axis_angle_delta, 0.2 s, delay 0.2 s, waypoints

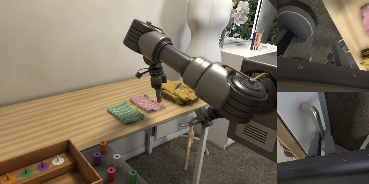R 533 -151 715, 70 21 -69, -70 -1 -71, 10. L 550 95 932, -15 -15 -98, 70 -71 0, 47. Base. Camera -209 811 1392, 73 -56 -39, -60 -80 4

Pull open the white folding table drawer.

right position: -5.0 0.0 0.0; rotation: 0.10 0.98 -0.18 0.8; gripper: 0.0
left position: -0.2 0.0 0.1; rotation: 0.33 0.50 0.80 0.4
base: 0.0 0.0 0.0
